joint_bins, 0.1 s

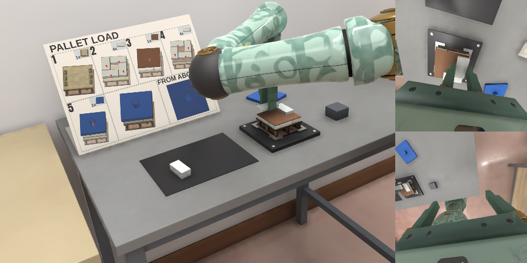R joints 142 40 -104 103 -96 120 -160, 425 -181 345, 0 0 -100, 0 -100 0, 110. L joints 82 49 -77 112 119 -117 10, 455 219 81, 0 0 -100, 100 -2 0, 25. Torso joints 300. Camera -325 794 539, 79 -37 -48, -47 -88 -9

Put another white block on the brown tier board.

128 128 128 128 128 128 128 255 126 127 128 127 125 130 127 40 128
